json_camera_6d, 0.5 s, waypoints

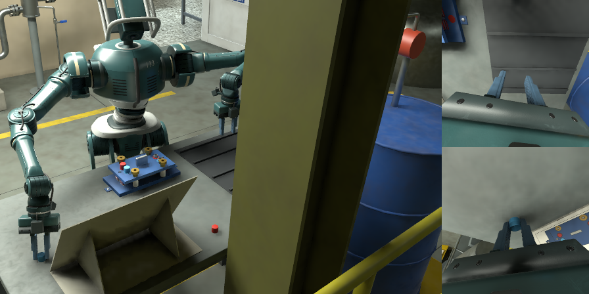R -541 325 1426, 1 100 9, 99 -3 17, 22. L 26 -64 1858, -6 86 51, 89 -19 42, 41. Base. Camera 1041, 6 -86 -50
{"right": {"position": [-0.541, 0.325, 1.426], "rotation": [-0.167, -0.086, 0.982, 0.986, -0.028, 0.166], "gripper": 0.022}, "left": {"position": [0.026, -0.064, 1.858], "rotation": [-0.454, -0.475, 0.754, 0.889, -0.186, 0.419], "gripper": 0.041}, "base": [0.000, 0.000, 0.000]}

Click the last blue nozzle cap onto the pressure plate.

{"right": {"position": [-0.533, 0.282, 1.412], "rotation": [-0.167, -0.086, 0.982, 0.986, -0.027, 0.166], "gripper": 0.011}, "left": {"position": [0.026, -0.064, 1.858], "rotation": [-0.454, -0.475, 0.754, 0.889, -0.186, 0.419], "gripper": 0.041}, "base": [0.000, 0.000, 0.000]}
